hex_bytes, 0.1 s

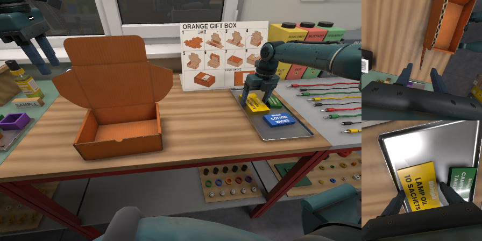R 314 389 543, 1 100 0, 99 -1 16, 88. L -357 173 410, 5 100 0, 16 -1 -99, 46. Base. Camera 1210, 0 68 74, 100 0 0

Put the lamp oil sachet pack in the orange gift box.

80080080080080080039680080080080080080093E800800800
